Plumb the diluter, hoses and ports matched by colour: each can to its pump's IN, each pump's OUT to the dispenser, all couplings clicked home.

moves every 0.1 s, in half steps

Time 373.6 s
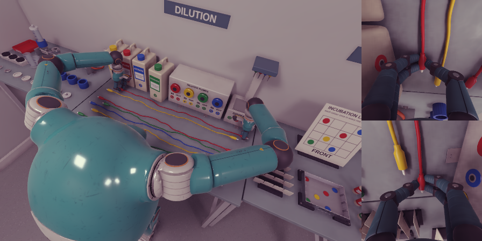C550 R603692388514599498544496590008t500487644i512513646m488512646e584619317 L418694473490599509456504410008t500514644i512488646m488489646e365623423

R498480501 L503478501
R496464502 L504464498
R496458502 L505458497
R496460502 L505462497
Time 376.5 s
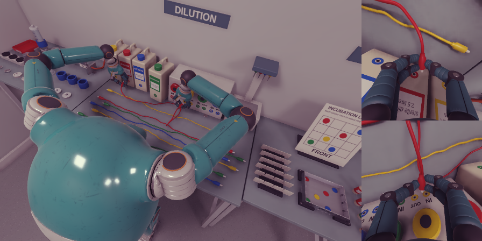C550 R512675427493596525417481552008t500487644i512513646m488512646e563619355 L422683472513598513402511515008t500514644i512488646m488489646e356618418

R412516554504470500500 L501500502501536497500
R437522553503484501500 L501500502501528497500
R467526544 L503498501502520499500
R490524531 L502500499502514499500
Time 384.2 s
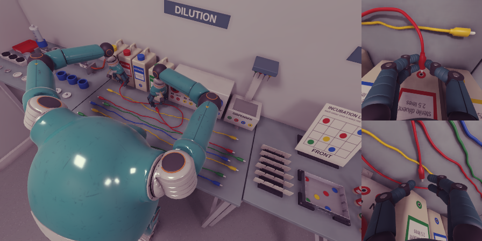C550 R480682433491599510407496464024t500479645i512519646m488520647e538621373 L423683474517598509410512542008t500514644i512488646m488489646e358619419

R496530502499492498500
R498522501
R500512500
hold
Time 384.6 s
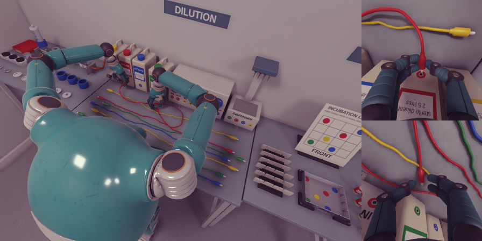C550 R480686433492599510408496462023t500479646i512519646m488520647e536623373 L423683474517598509410512542008t500514644i512488646m488489646e358619419

hold
hold
R495504513500498500500t500502500i500499500m500498500 Li500524488
R489508525t500506500i500496500m500495500
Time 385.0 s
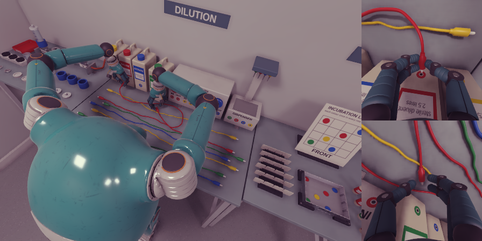C550 R480686435492599510408496461021t500480646i512519646m488519647e535624373 L423683474517598509410512542008t500514644i512488646m488489646e358619419

R484512532500498500500m500495500
R483514534503498501500i500496500m500496500
R489518525503498501500t500505498i500497499m500497499
R496520511t500513495i500491497m500490497
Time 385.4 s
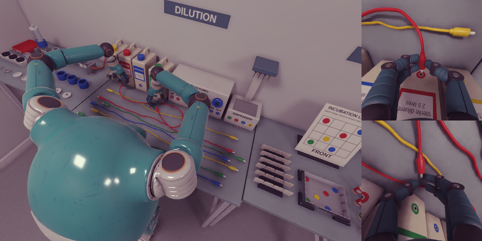C550 R477689441491599510409496460010t500487645i512514646m488514646e528626376 L423684474517598509410512542008t500514644i512488646m488489646e358619419

R499518503t500499500i500499500m500499500
R498512501t500496502
R500506500i500503502
Rt500497501
hold
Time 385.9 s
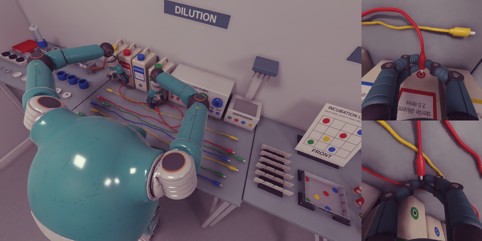C550 R477692441491599511409496460010t500486645i512514647m488513646e528627376 L423683474517598509410512542008t500514644i512488646m488489646e358619419

hold
R501502497t500492500i500507500m500507500
Rt500491500i500508500
R501502497t500491500i500508500m500505500
R503502497t500494500i500506500
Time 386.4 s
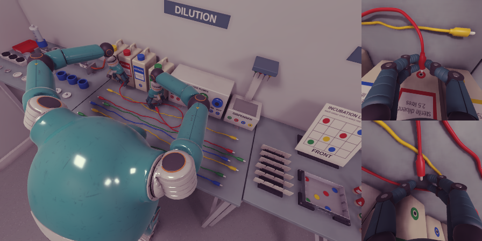C550 R477692441491599511409496460023t500479645i512520646m488519646e528627376 L423684474517598509410512542008t500514644i512488646m488489646e358619419

R506502489i500501500
R508502483t500505499i500495499m500495499
R511502475t500518494i500485496m500487496
R513502472t500529487i500478491m500479491
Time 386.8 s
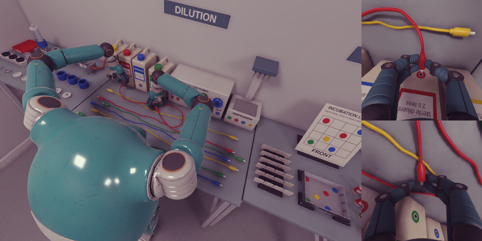C550 R479692437491599511409496460016t500483643i512517645m488514645e532627374 L423684474517598508410512542008t500514644i512488646m488489646e358619419

R512500474t500496502i500503501m500505501
R508498479t500489505i500506502m500512504
R505500487t500483507i500510504
Rt500492503i500505502
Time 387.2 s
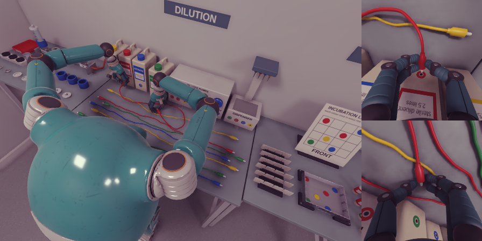C550 R480692433491599511409496460020t500481645i512519646m488518646e537627372 L423683474517598509410512542008t500514644i512488646m488489646e358619419

R502502499t500496501
Ri500501500
hold
hold
R504502494500496500500
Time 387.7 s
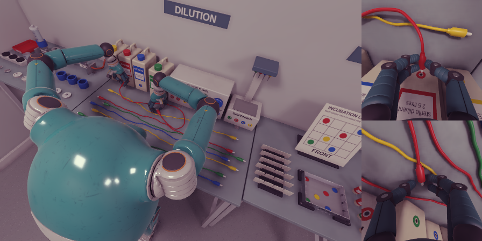C550 R481692432491599511409496459024t500479646i512520647m488520647e537627372 L423684474517598508410512542008t500514644i512488646m488489646e358619419

R506502489500494500500
R509504485500490500500i500499500
R510504482498488501500
R510504482498492501500
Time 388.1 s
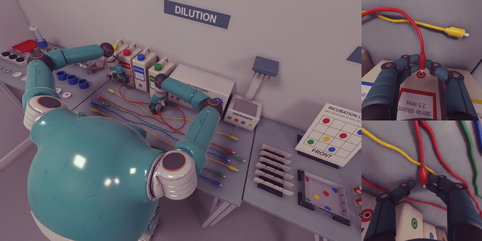C550 R482692429490599510412496453024t500478646i512520647m488520647e540627371 L423683474517598509410512542008t500514644i512488646m488489646e358619419

R507504486498494501500
hold
R503504497t500499500
hold
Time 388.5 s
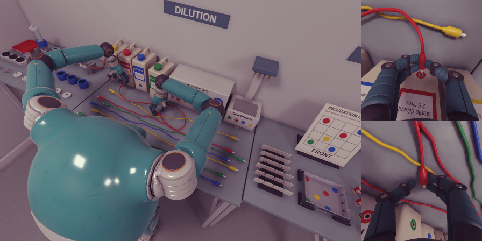C550 R483692428490599510413496451024t500478645i512520647m488520647e542627370 L423684474517598509410512542008t500514644i512488646m488489646e358619419

R502504499500500500500
hold
Rt500500501
hold
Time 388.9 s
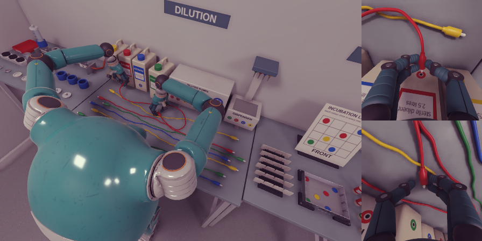C550 R483692428490599510413496451024t500479646i512520647m488520647e542627370 L423684474517598509410512542008t500514644i512488646m488489646e358619419

hold
R500496500
R500488500e501486502
R500476500t500500499
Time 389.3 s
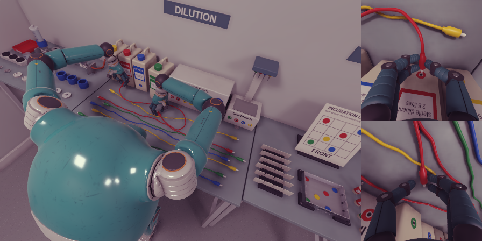C550 R483690428490599510413496451024t500478646i512520647m488520647e542626370 L423684474517598509410512542008t500514644i512488646m488489646e358620419

R500472500t500501499
R498478501
R498486501
hold
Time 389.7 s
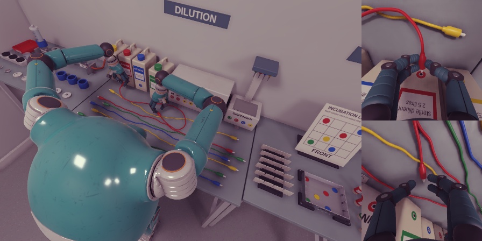C550 R483686428490599510413496451023t500479645i512519647m488520647e543623370 L423683474517598509410512542008t500514644i512488646m488489646e358619419

R500498500
hold
hold
R494502511500496500500t500505500i500495500m500495500
R489506523499494498500
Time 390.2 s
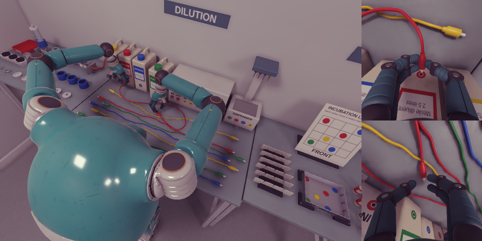C550 R482686429490599509414496449019t500481645i512517647m488518647e542623371 L423683474517598509410512542008t500514644i512488646m488489646e358619419

R482512533499492498500t500505500i500495500m500495500
R483516534500492500500t500504499i500496499m500496499
R489518523500494500500t500514495i500489496m500489496
R495520509t500501500i500499500m500499500
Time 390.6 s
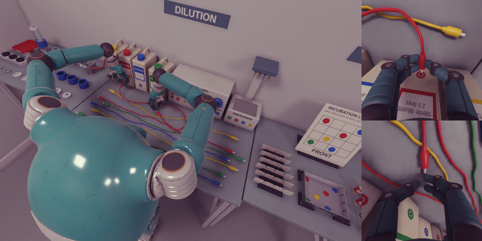C550 R479689435490599508416496445001t500491643i512509645m488510645e534625374 L423684474517598509410512542008t500514644i512488646m488489646e358619419

R499518503i500502501
R501514502
Rt500497501
hold
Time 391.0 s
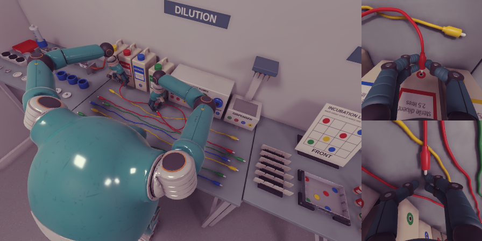C550 R479692435490599508416496446010t500486645i512513647m488513646e534627374 L423683474517598509410512542008t500514644i512488646m488489646e358619419

hold
hold
R499500498t500493500i500506500m500507500
R498500496
R500500496t500495500
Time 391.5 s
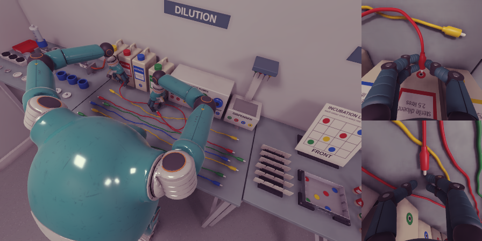C550 R479691435490599508416496446019t500481645i512517647m488517646e534627374 L423683474517598509410512542008t500514644i512488646m488489646e358619419

R501500493m500502500
R502500486
R505502478i500501500
R513502470499500498500
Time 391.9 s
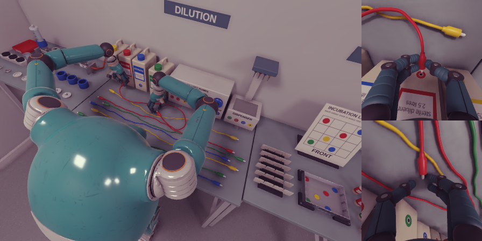C550 R480692432490599508416496446023t500480645i512519647m488519647e537627373 L423684474517598509410512542008t500514644i512488646m488489646e358619419

R516500464
R518500467497500499500
R517500475
R510500484
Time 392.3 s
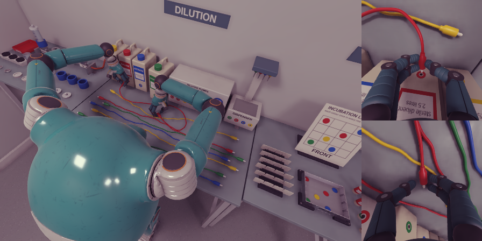C550 R483692425491599507416496446023t500480645i512520647m488519647e543627370 L423684474517598509410512542008t500514644i512488646m488489646e358619419

hold
R501500497
hold
hold
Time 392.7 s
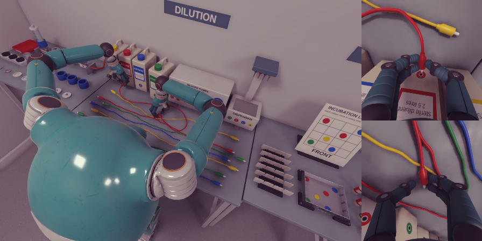C550 R484692424491599507416496446023t500480645i512520647m488519647e544627369 L423684474517598509410512542008t500514644i512488646m488489646e358619419

hold
hold
R501500497500498500500
R503500492500496500500
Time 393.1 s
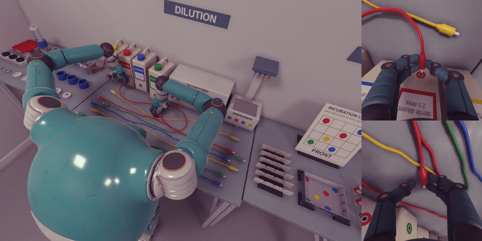C550 R484692424491599507416496445023t500480645i512520647m488519647e544627369 L423684474517598509410512542008t500514644i512488646m488489646e358619419

R505500487500494500500
R507500486500494500500e511492495
R504500489
R503500492500498500500
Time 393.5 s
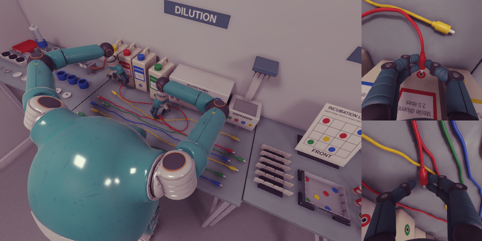C550 R485692421491599507419497442023t500480645i512520647m488519647e546626368 L423683474517598509410512542008t500514644i512488646m488489646e358619419

R502502495500498500500
R501500497
hold
hold
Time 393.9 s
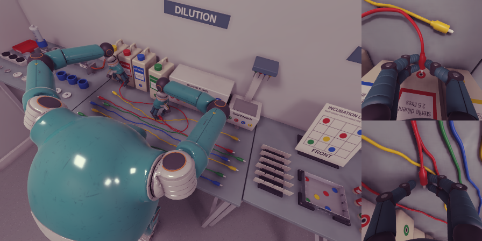C550 R485692420491599507419497441023t500480645i512520647m488519647e547626368 L423684474517598509410512542008t500514644i512488646m488489646e358619419

hold
R500494500
R500484500
R500476500
R500474500
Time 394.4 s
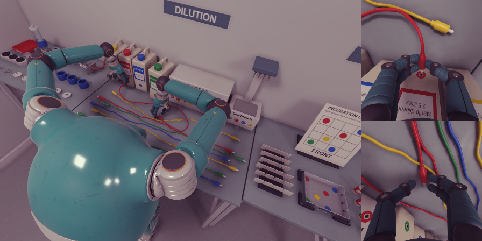C550 R485689420491599507419497441023t500480645i512520647m488519647e547624368 L423684474517598509410512542008t500514644i512488646m488489646e358619419

R500478500
R500484500
hold
hold
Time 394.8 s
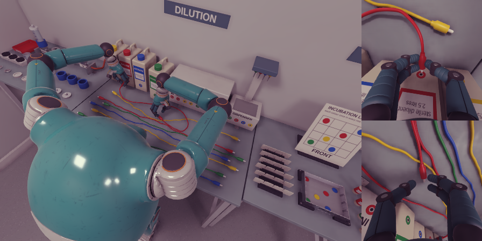C550 R485685420491599507419497441023t500480645i512520647m488519647e547623368 L423684474517598509410512542008t500514644i512488646m488489646e358619419

hold
R492504512500494500500t500504500i500495500m500495500
R485508525501490502500
R477512532501488502500t500504500i500495500m500495500
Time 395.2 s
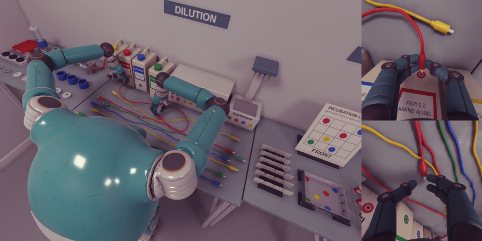C550 R484686423490599507421496438017t500482645i512517647m488516647e545623369 L423683474517598509410512542008t500514644i512488646m488489646e358619419

R478516534501488502500t500503499i500497499m500497499
R485520525501490502500t500513495i500490496m500490496
R494522511t500505499i500496499m500496499
R499518503502500499500t500513494i500489496m500489496
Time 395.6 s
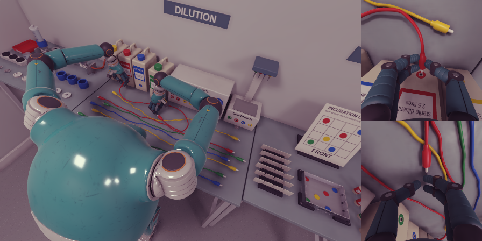C550 R480690428488599506426495433001t500491642i512509644m488509644e539626371 L423684474517598509410512542008t500514644i512488646m488489646e358619419

R500512500t500494503i500504502m500505502
R500506500
Ri500507503m500507503
hold
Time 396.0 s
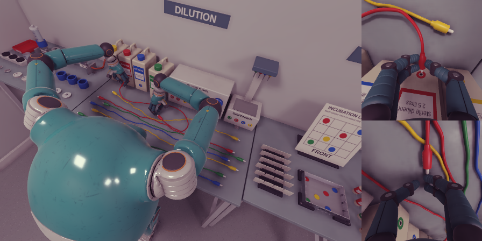C550 R480692428489599507425496434009t500487645i512512646m488513646e539627371 L423683474517598509410512542008t500514644i512488646m488489646e358619419

hold
R499500498t500493500i500507500m500506500
Rm500506500
R501500497t500495500
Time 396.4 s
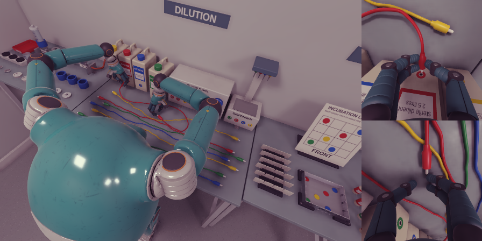C550 R480692428489599507425496434020t500480645i512518646m488518647e539627371 L423684474517598509410512542008t500514644i512488646m488489646e358619419

R500500496
R499500489
R502500481
R509502476
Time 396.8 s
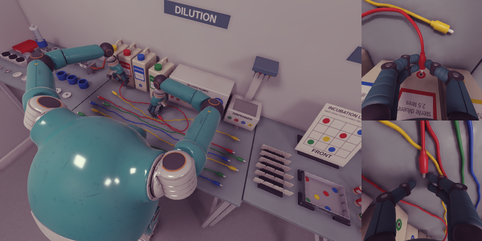C550 R481692425489599507425496434023t500480645i512520646m488519647e541627370 L423684474517598509410512542008t500514644i512488646m488489646e358619419

R513502472
R518502472
R519502474
R517500479
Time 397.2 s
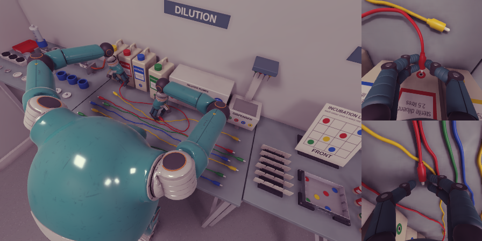C550 R484692419489599507425497434023t500480645i512520646m488519647e547627367 L423684474517598509410512542008t500514644i512488646m488489646e358619419

R514500483
R508502490
Re505494497
R502502499
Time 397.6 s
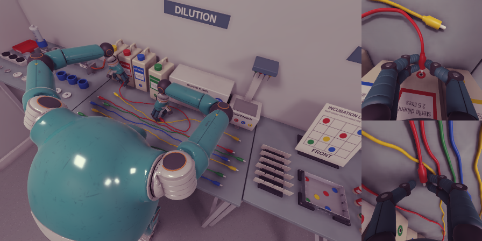C550 R486692417489599507425496434023t500480645i512520646m488519647e549627366 L423684474517598508410512542008t500514644i512488646m488489646e358619419

hold
Rt500499501i500500501
hold
hold
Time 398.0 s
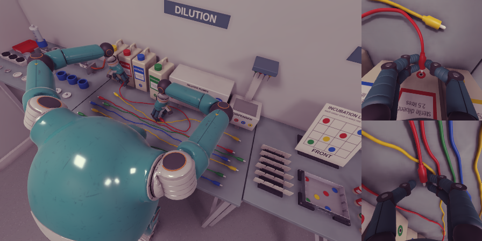C550 R486692417489599507425496434022t500480646i512519647m488519647e549626366 L423684474517598509410512542008t500514644i512488646m488489646e358619419

hold
R504502494500496500500
R508502490500492500500
R511502486500488500500t500499500 Li500523489m500524488
R512502483498486501500
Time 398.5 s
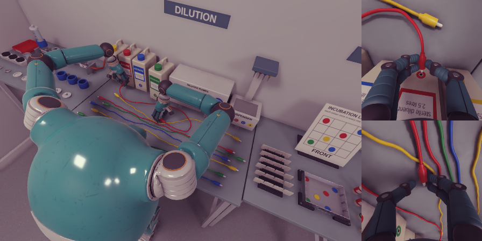C550 R487692415489599507429497430023t500479646i512519647m488519647e551626365 L423684474517598509410512542008t500514644i512488646m488489646e358619419

R509502485498488501500t500499500i500500499
R506502489500492500500
R504502494
R503502497
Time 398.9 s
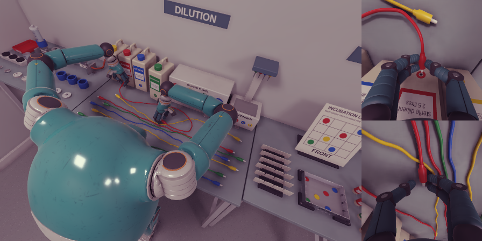C550 R488692413488599506433496425023t500479646i512519646m488519647e553626363 L423684474517598509410512542008t500514644i512488646m488489646e358619419

hold
R502502499
hold
hold
R503502503i500501501
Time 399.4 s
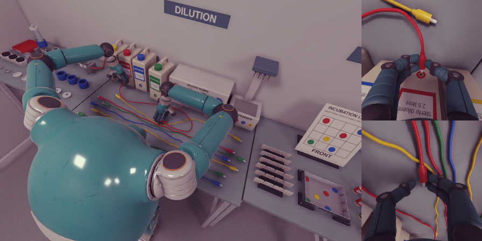C550 R489692413488599506433496425023t500479646i512519646m488519647e553626363 L423684474517598509410512542008t500514644i512488646m488489646e358619419

R507502506
R509502511
R514502516i500499500
R515502517500498500500
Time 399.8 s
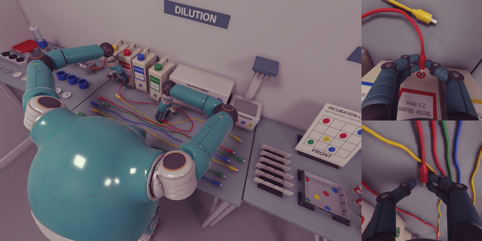C550 R491692415488599505434496425024t500479645i512521647m488519647e554626363 L423683474517598509410512542008t500514644i512488646m488489646e358619419

R516502517
R514502516i500498499
R511502515t500499500
R507502510
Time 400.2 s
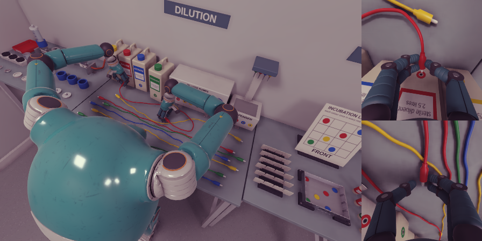C550 R493692418488599505434496425022t500480645i512520646m488519647e554626363 L423684474517598509410512542008t500514644i512488646m488489646e358619419

hold
R500496500
R497490497
R500478496
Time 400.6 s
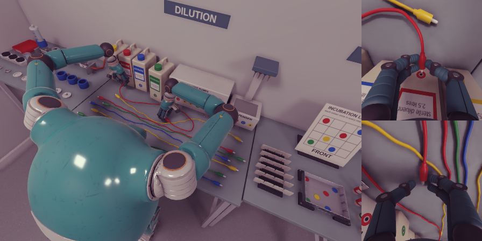C550 R493690418488599506434496425023t500479645i512519646m488519647e554626363 L423684474517598509410512542008t500514644i512488646m488489646e358619419

R504470494
R512476488
R517486485
R516494488
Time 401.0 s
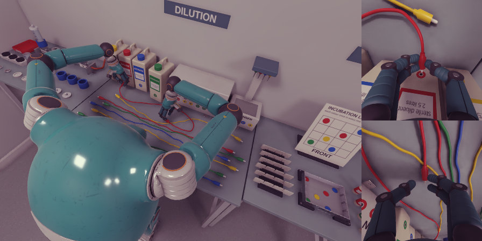C550 R496686415488599506434496425023t500479645i512519646m488519647e557623361 L423683474517598509410512542008t500514644i512488646m488489646e358619419

R510498493
hold
hold
R500500500
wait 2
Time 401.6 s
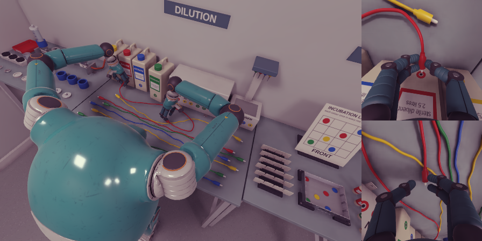C550 R497686415488599506434496425023t500479645i512519646m488519647e558623360 L423683474517598509410512542008t500514644i512488646m488489646e358619419

R492502502499500498500
R484506503497500495500
R479512503497500495500
R484516503498500496500
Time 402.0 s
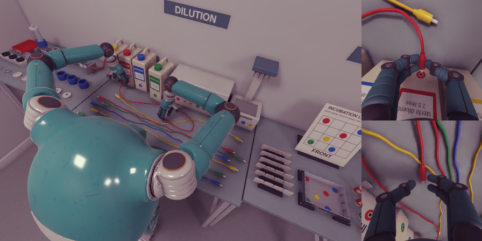C550 R494687415491599504434497425023t500479645i512519646m488519647e555623362 L423684474517598509410512542008t500514644i512488646m488489646e358619419

R492518502
R496520500
R497516499
R500510500
